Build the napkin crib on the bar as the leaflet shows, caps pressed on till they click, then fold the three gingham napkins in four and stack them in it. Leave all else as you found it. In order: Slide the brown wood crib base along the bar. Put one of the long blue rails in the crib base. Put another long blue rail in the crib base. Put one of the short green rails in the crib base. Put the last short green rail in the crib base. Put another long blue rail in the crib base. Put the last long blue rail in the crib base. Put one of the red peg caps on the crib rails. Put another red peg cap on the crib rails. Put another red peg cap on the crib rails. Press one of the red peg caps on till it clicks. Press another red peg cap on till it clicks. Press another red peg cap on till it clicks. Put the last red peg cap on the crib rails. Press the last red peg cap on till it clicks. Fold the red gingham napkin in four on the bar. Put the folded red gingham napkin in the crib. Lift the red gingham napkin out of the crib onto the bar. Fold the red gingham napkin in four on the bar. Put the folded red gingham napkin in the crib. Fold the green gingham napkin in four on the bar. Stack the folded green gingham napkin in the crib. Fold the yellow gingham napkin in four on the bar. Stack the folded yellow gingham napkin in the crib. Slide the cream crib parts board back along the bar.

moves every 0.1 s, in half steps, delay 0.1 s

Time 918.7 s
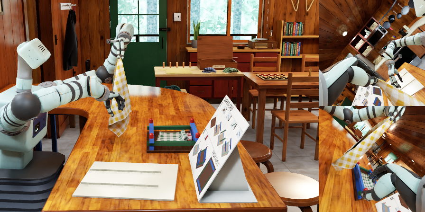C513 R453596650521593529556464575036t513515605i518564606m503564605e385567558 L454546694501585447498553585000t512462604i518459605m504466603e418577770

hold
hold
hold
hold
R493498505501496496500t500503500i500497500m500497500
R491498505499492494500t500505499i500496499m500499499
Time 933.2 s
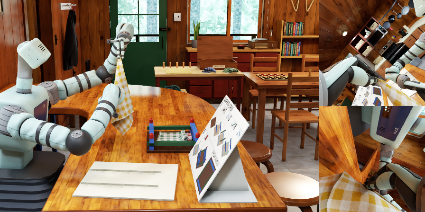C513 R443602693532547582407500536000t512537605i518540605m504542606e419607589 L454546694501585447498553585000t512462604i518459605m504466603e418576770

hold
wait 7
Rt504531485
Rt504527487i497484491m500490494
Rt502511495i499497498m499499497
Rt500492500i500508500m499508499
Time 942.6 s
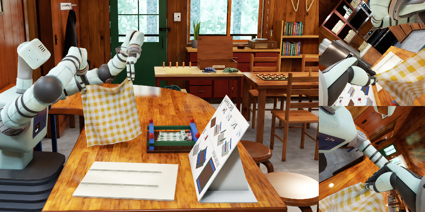C513 R417578676517596523478481596000t512536605i518541605m504538605e398556575 L467566674500598482500518598000t512462604i518459605m504466603e424571747

R487492490493512509500 L478514481507506495500
R487492490493512509500 L476514481507506493500
R487492490495512511500 L476514481507508493500
R489492491495512511500 L478514481507508495500
R491494489495512511500 L478514481
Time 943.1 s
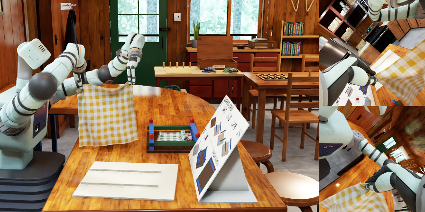C513 R414576673509598516491485598000t512536605i518541605m504538605e394554574 L468570671500599486500514599000t512462604i518458605m504466603e424572744

R491494491495510511500 L476512481505506495500
R491494493495510509500 L476512483505508495500
R491494493495508507500 L476510485505508495500
R491496495495506505500 L473506487
R492496499498504504500 L473504489505508493500
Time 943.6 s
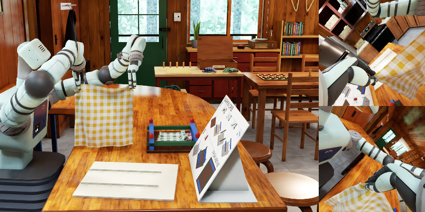C513 R413575669501599511501489599000t512536605i518541605m504538605e392552573 L469574668499599489500511599000t512462604i518458605m504466603e425573741

hold
L471500490
hold
hold
hold
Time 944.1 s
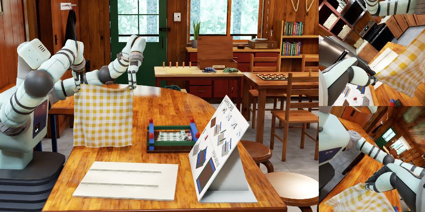C513 R413574669500599510502490599000t512536605i518541605m504538605e391551573 L469574668500599490500510599000t512462604i518458605m504466603e425573740

hold
hold
R493498505
hold
hold
hold
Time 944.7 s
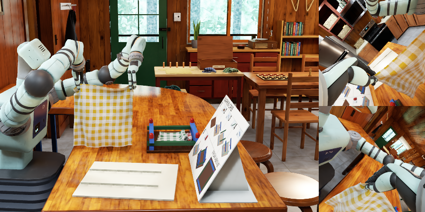C513 R413574669500600510502490599000t512536605i518541605m504538605e391551574 L469574668500599490500510599000t512462604i518458605m504466603e425573740

hold
R500502500498500500500 L475504487505508495500
R505506495494500501500 L478508481507508493500
R511510489492502501500 L483510474509510491500
R515514490492502499500 L483514472511512491500
R511522493490500499500 L477522475513512492500
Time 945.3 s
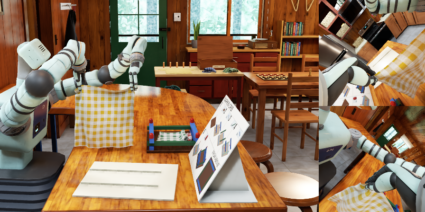C513 R415576668500600506503494600000t512536605i518541605m504538605e392551574 L471575666500600493500507600000t512461604i518458605m504466603e425572737

R504528501490500501500 L472526482513512492500
R498526512e535514523 L468526496509510493500
R495524524498500500500e537512527 L465524506
R495522528 L466520512
R495522528 L466520512501510492500
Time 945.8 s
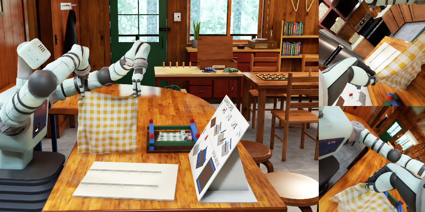C513 R417583668500600500503500600000t512536605i518541605m504538605e394551576 L474583666499600500499500600000t512461604i518458605m504466603e425574735

R495520528 L466518510
R496520528 L468516512
R496520528 L470518514
R495518528 L472518515503510494500
R494518530 L474516515
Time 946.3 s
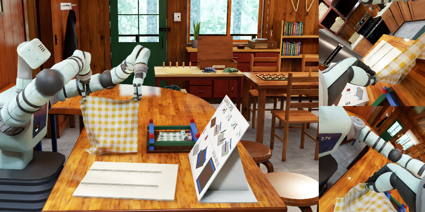C513 R417589675500600500503500600000t512536605i518541605m504538605e398551581 L474589673500600500499500600000t512461604i518458605m504466603e426579743

R494518530 L474516515
R496518528 L474516515501508494500
R496518528 L474516515
R494518530 L476516517
R494518530 L480516518
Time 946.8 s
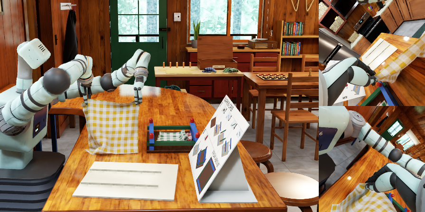C513 R417594682500600500503500600000t512536605i518541605m504538605e403551587 L474594681500600500499500600000t512461604i518458605m504466603e426584751

R496518530 L480514518
R496518530 L480514518500506498500
R495516528 L480514518
R495516528e530526530 L482514518
R494518530 L480514518
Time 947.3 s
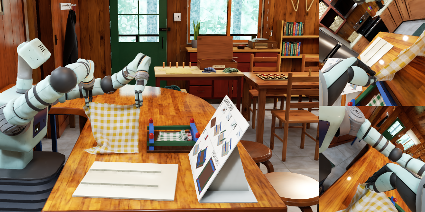C513 R418599690500600500503500600000t512536605i518541605m504538605e407552594 L474599688499600499499501600000t512461604i518458605m504466603e425588757

R494518530 L480514518
R496516530 L482514518
R496516528 L484514518
R495516528 L484514518
R494516530 L484514518502504496500
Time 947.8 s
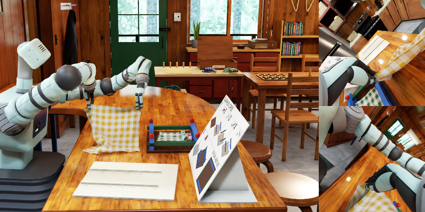C513 R418604698500600499503501600000t512536605i518541605m504538605e409551602 L474604696500600499500501600000t512461604i518458605m504466603e423592764

R494516530 L485512520
R495516528 L485512520
R496516528 L486514518
R496518528 L486514518
R494516530 L486512518
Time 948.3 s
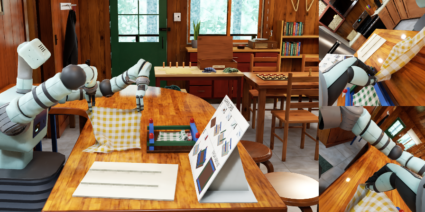C513 R418608706500600500503500600000t512536605i518541605m504538605e412552610 L475608704500600500499500600000t512461604i518458605m504466603e421595769

R494514530 L485512520
R495514528 L485512520
R495516528 L488512519
R495512526e523538525 L488510515
R496510520 L487506510500504498500
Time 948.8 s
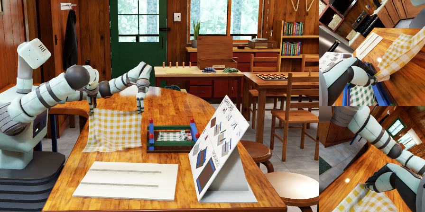C513 R418612714500600499502501600000t512536605i518541605m504538605e414554619 L475612712500600500500500600000t512461604i518458605m504466603e418598774

R494506513 L485504506
R493506509 L486502500
hold
hold
hold
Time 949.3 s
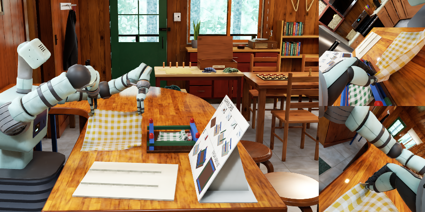C513 R418614717500600500503500600000t512536605i518541605m504538605e413554623 L475614716499600500499500600000t512461604i518458605m504466603e417599777

hold
L489498493
hold
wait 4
R497500496 L486496486
R497502496
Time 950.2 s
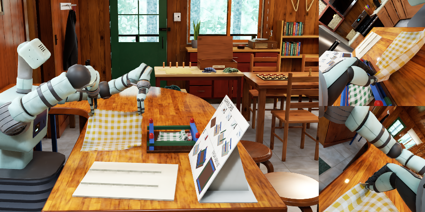C513 R418614717500600500503500600000t512536605i518541605m504538605e413554623 L475614716499600500499500600000t512461604i518458605m504466603e417599777

L487496488
hold
R494500499
hold
Le518484468
L485498488e515466474
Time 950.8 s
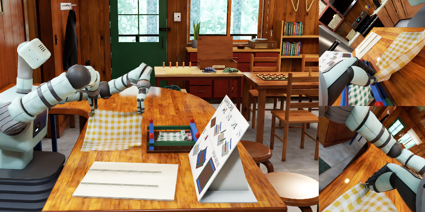C513 R418614717500600500503500600000t512536605i518541605m504538605e414554622 L475614715499600500499500600000t512461604i518458605m504466603e417599776

L485498490e513456475
L483500490500506498500e514456471
Le518460466
Le519460462
L483502490502504500500e521466458
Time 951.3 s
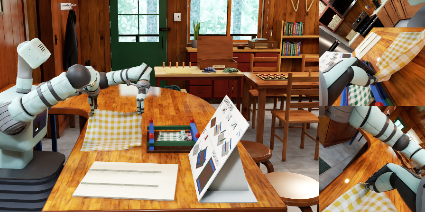C513 R418614717500600500503500600000t512536605i518541605m504538605e414554622 L475614715500600500500500600000t512461604i518458605m504466603e413586780

L483502490e524478457
hold
hold
hold
hold
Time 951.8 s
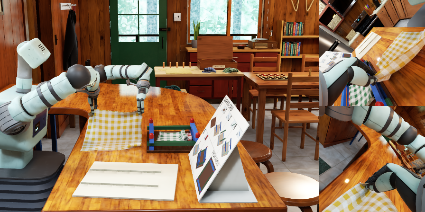C513 R418614717500600500503500600000t512536605i518541605m504538605e414554622 L475614715500600500499500600000t512461604i518458605m504466603e411578780

hold
hold
R494500501 L482502496
R493500505 L482502502
R493500509 L483504508e530530468
R494500513 L482504512e532538470
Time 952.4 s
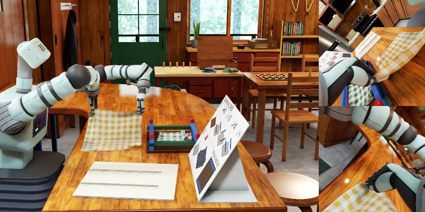C513 R418614717500600500502500600000t512536605i518541605m504538605e414554623 L475614716500600500499500600000t512461604i518458605m504466603e411578781

R496500514 L482504514
R495500511 L484502514
R493498511 L484500512
R493500511 L482502512e532532468
R493500511 L482504514e530528470
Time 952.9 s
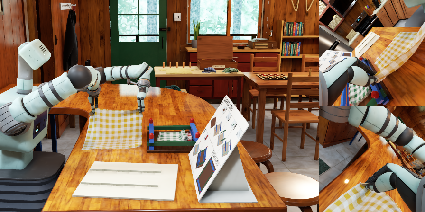C513 R418614721500600500503500600000t512536605i518541605m504538605e414555626 L475614723500600500499500600000t512461604i518458605m504466603e409581784

R494502513 L482504512
R494502513 L482502512
R495500511 L484502512
R493500509 L485502510
R493500507 L483502506e535526466
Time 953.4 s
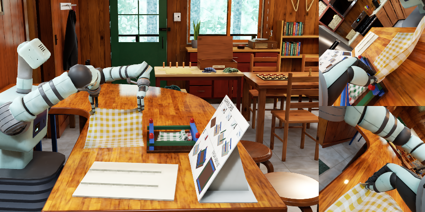C513 R418614725500600500503500600000t512536605i518541605m504538605e413555630 L474614730500600500499500600000t512461604i518458605m504466603e407583787

R493500505 L484502500
R494500503 L486502496
L487502492
L485502490
R494500499
